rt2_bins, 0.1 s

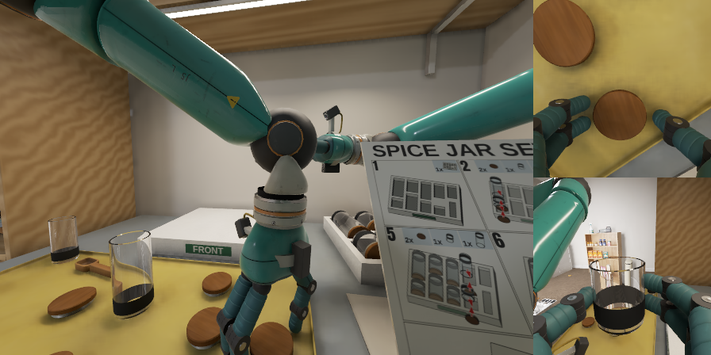R 517 -72 264, 0 100 1, 100 0 0, 44, tips 0 -34 145, 12 27 147, -12 27 146. L 384 -50 23, 1 4 -100, 50 -87 -3, 62, tips 0 39 145, 12 -40 147, -12 -40 147. Base. Camera 188 -13 234, 99 -14 -8, -14 -99 0

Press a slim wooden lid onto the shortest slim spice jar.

0 128 128 128 128 128 128 195 128 128 128 128 128 128 128 128 128 128 128 129 128 128 128 125 128 128 128 128 128 128 128 128 128 128 128 128
